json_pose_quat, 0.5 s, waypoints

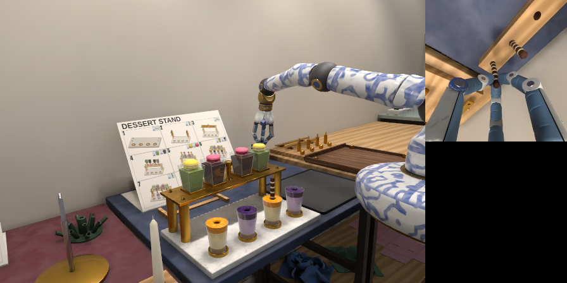R 745 -84 100, 16 -2 -99, 97 17 15, 8, tips 0 -12 146, 10 6 146, -10 6 146. Base. Camera -156 869 399, 78 -58 -22, -60 -80 -4
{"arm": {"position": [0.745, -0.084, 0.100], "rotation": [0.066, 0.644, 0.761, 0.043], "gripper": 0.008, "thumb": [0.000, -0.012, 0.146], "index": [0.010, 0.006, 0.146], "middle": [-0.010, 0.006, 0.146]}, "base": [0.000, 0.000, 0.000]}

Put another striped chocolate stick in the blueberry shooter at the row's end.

{"arm": {"position": [0.710, -0.057, 0.199], "gripper": 0.000, "thumb": [0.000, -0.009, 0.145], "index": [0.007, 0.004, 0.144], "middle": [-0.005, 0.003, 0.143]}}
